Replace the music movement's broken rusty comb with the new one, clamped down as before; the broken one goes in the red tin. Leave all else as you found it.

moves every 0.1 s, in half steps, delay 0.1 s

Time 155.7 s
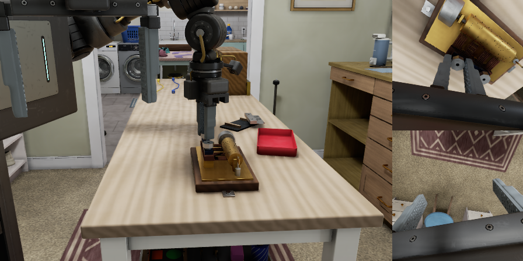C518 R470524335500600500589500545110e408448322 L502564432500600500552500414022e496476491

L500500502500394500500
L500502502500394500500e502504502
L500504502500392502500e498496500
L500502500500392502500e494488498
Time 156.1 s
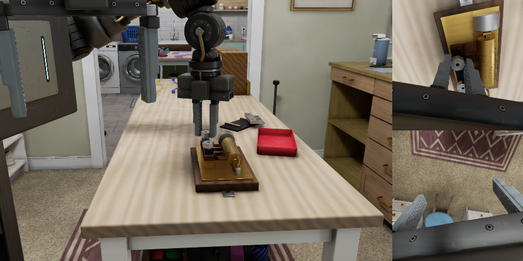C518 R470524335500600500589500545110e408448322 L502564432500600500597500475022e497476491

L500500500500392500500
L500502500500394500500
L500502502500392500500e498496500
L500502502500402500500e492484498
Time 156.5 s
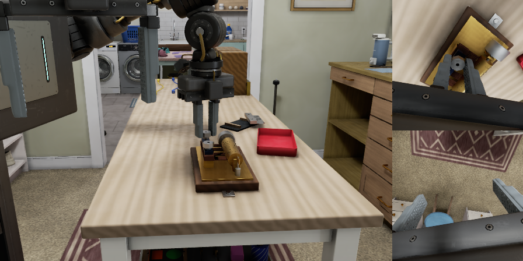C518 R470524335500600500589500545110e408448322 L502564432500600500586500551022e497477491

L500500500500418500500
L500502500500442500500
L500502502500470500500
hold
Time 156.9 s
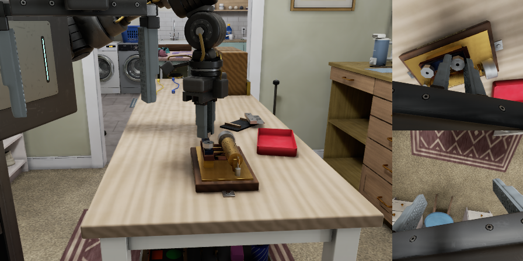C518 R470524335500600500589500545110e408448322 L502563432500600500549500587022e497476491

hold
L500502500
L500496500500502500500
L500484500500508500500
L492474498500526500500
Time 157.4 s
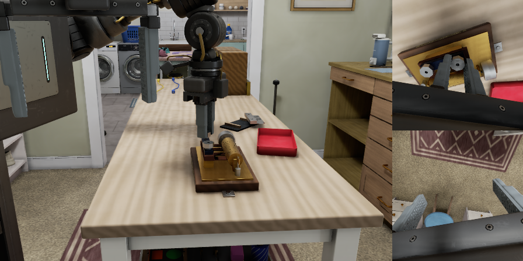C518 R470524335500600500589500545110e408448322 L501563432500600500548500588022e497476491

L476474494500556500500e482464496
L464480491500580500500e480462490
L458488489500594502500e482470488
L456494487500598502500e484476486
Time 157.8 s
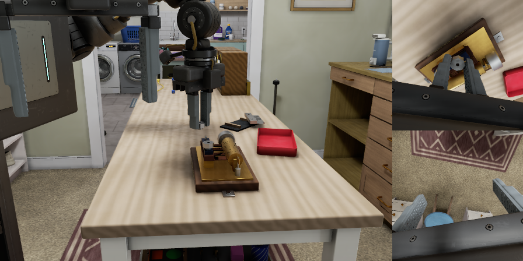C518 R470524335500600500589500545110e408448322 L497558431500600500576500565023e494471490

L452500487500598500500e484478484
L450504487500598500500e486480480
L450508487500598500500e488484478
L456514487500598500500e490488478
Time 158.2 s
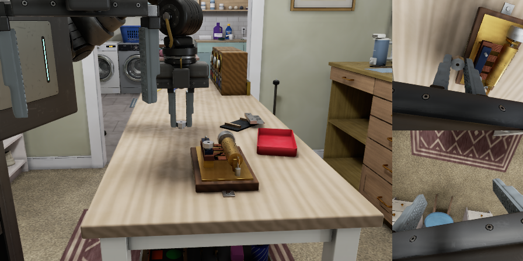C518 R470524335500600500589500545110e408448322 L487557428500600500600500499022e491467486

L462522489500598502500e492494478
L470530493500598502500e496500478
L476536494498600500500e500506480
L482544496498598500500e504512482
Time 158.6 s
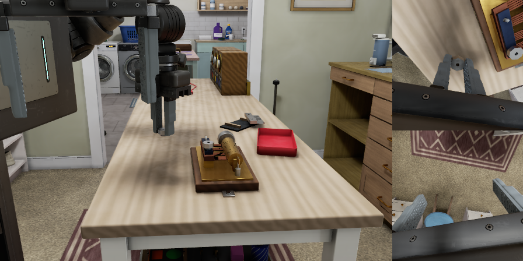C518 R470524335500600500589500545110e408448322 L479561425500600501574501433022e489466481

L488550498500598500500
L494552498500592500500
L500550500500584500500
L500546500498568500500
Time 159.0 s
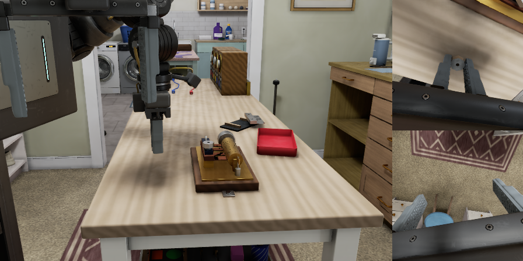C518 R470524335500600500589500545110e408448322 L476571425500600500513500401022e491470476

L500534500498548500500e502512490
L500526502500528500500
L500522500
L500518502
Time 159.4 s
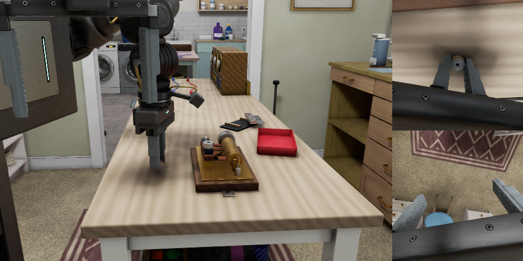C518 R470524335500600500589500545110e408448322 L476578425500600500475500403022e492475473

L502510502
hold
hold
L500504500
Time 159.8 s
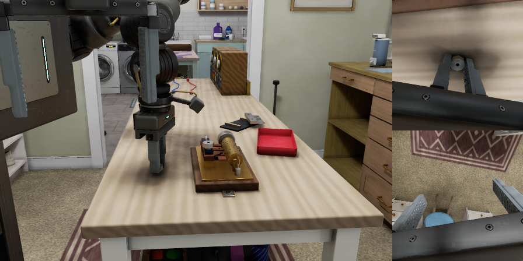C518 R470524335500600500589500545110e408448322 L476580425500600500474500403022e493476473

hold
L500504500500500500513
hold
hold
hold
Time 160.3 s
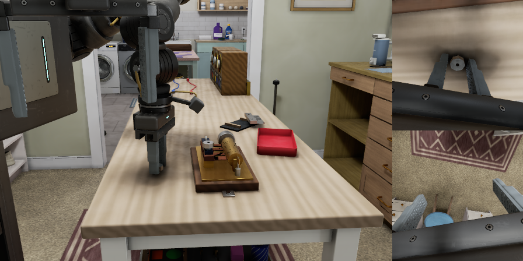C518 R470524335500600500589500545110e408448322 L476580425500600500474500403035e493476473

L500500502
L500488502500504500500
L500472500500510500500
L500460500500536500500
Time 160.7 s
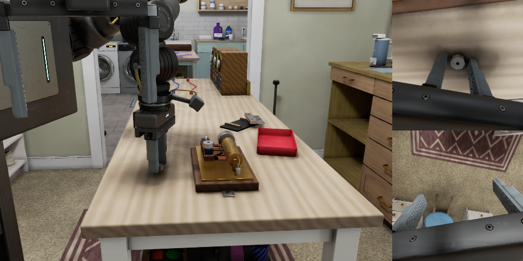C518 R470524335500600500589500545110e408448322 L476579425500600500473500404035e492476473

L502454500500566500500
L502450500500588500500e476448518
L504448500500596500500e472446519
L510450500500600500500e472450517
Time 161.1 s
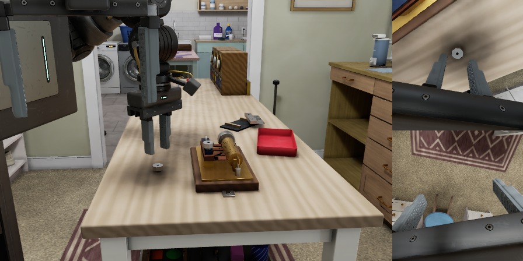C518 R470524335500600500589500545110e408448322 L476568424500600500429500429035e489468476

L516456498500600502500e476458516
L524464496500602502500e478466512
L530474493500602500500e480474508
L538480491500602500500e484480502
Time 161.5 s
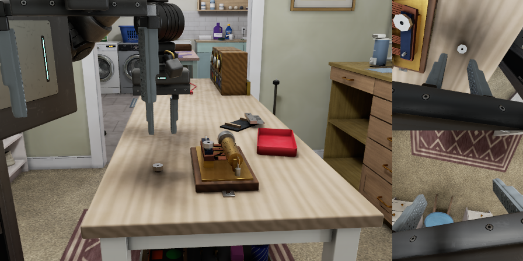C518 R470524335500600500589500545110e408448322 L480559424500600500400500495035e484459479

L544486489500602500500e486484496
L552494489500600500500e488488490
L554500489498600500500e490492486
L552502489498602500500
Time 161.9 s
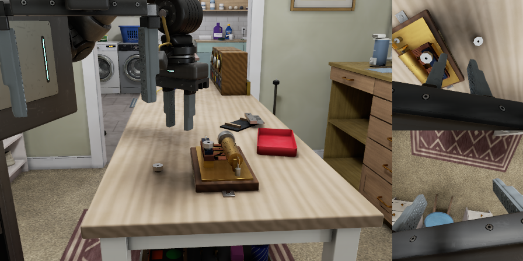C518 R470524335500600500589500545110e408448322 L489556421500600500423500564035e481456478

L548504489500600500500e500506486
L542506489500590500500e504512486
L538510491500576500500
L530512495500556498500
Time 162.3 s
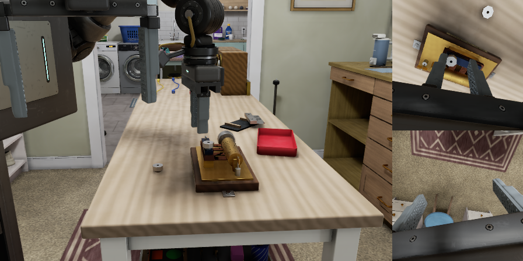C518 R470524335500600500589500545110e408448322 L499556419499600500480500598035e481458474

L520514498498538498500
L510510498498520500500
L504506500500506500500
hold
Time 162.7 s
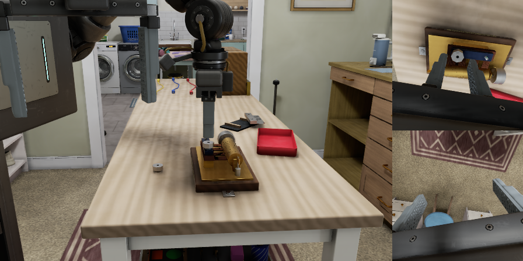C518 R470524335500600500589500545110e408448322 L503558418500600500504500600035e481459472

hold
L500510500500510500497
L500518500500520500497
L500526502500524500500
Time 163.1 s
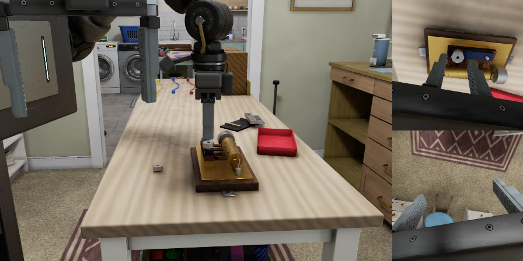C518 R470524335500600500589500545110e408448322 L502559418500600500509500600034e481459472

L500528502500524500500
L500524502500516500500
L500518500
L500510500
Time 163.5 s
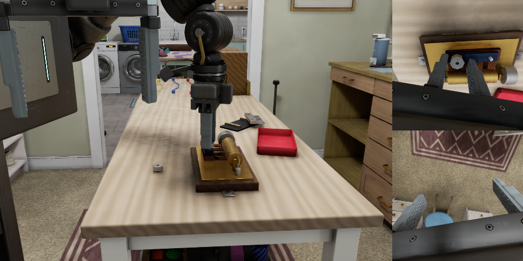C518 R470524335500600500589500545110e408448322 L502564418500600500522500597032e482461470

hold
hold
L500502500500500500484
hold
hold
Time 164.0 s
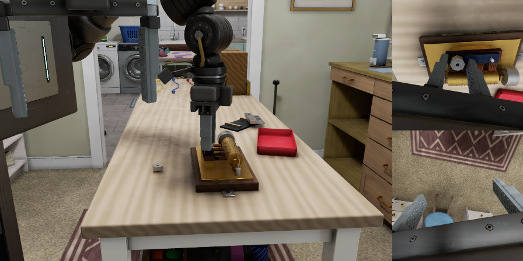C518 R470524335500600500589500545110e408448322 L502565418500600500522500597032e483462470

hold
hold
L500502500498500500492
L502502500498486500500
L502502500500460500500
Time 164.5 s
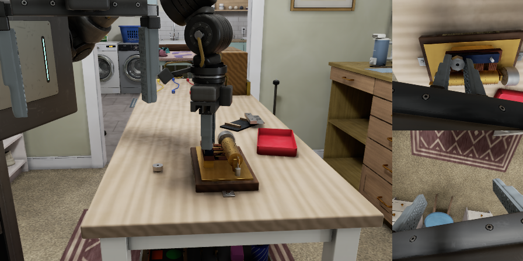C518 R470524335500600500589500545110e408448322 L502565418500600500522500598022e483462470

L502502500500432500500
L502502500500410500500
L502502502498398500500
L500502502498392500500
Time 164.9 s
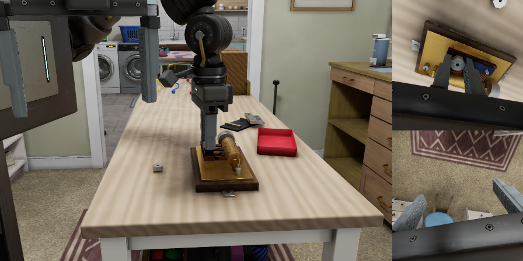C518 R470524335500600500589500545110e408448322 L502565418500600500479500598022e485464471

L500502502500392500500
L500502502500394500500e512512510
L500502502500394500500
L500502502500394500500
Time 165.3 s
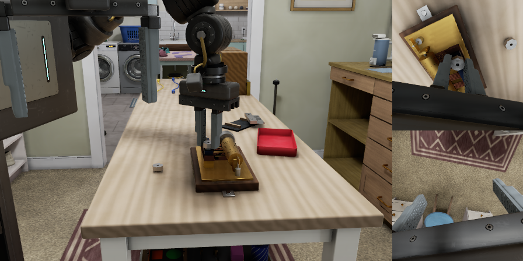C518 R470524335500600500589500545110e408448322 L502565418500600500411500546022e489468474

L500502502500392500500
L500500502500392500500
L500500502500394500500
L500500502500394500500e506512504
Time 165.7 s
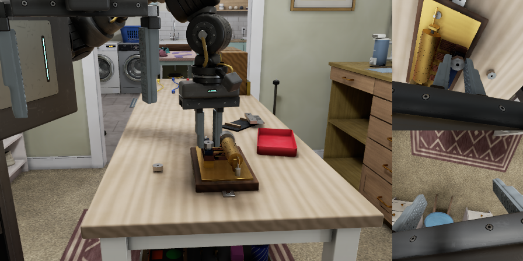C518 R470524335500600500589500545110e408448322 L502565418500600500402500479022e492473476

L500500502500392500500
L500500502500392500500
L500500502500394500500
L500500502500392500500e498494500
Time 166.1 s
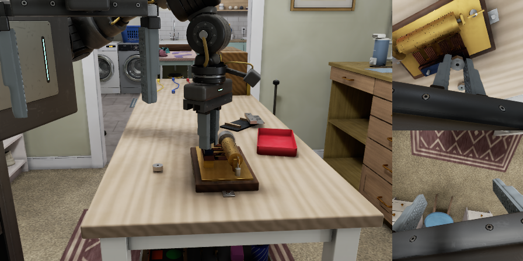C518 R470524335500600500589500545110e408448322 L503565418500600500454500411022e494477477

L500500502500394500500
L500500500500394500500e498496500
L500500500500394500500e496492498
L500500500500392500500
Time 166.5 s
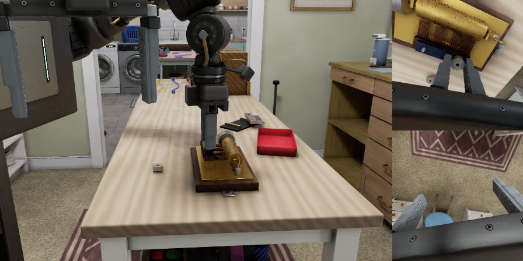C518 R470524335500600500589500545110e408448322 L503565418500600500531500405022e495478477

L500498500500394502500e496492500
L500498500500394502500
L500498500500394500500e494488498
L500498500500392500500e496490498
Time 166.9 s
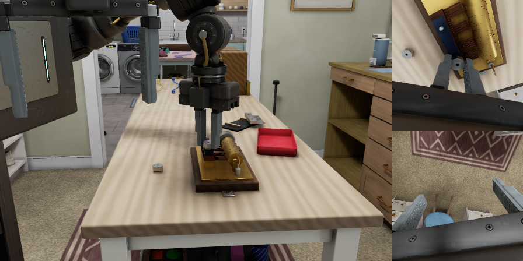C518 R470524335500600500589500545110e408448322 L502565418500600500589500454022e495478477

L500498500500392502500e500498500
L500498500500392502500e496494500
L500498500500392502500
L500498500500392502500e502502502
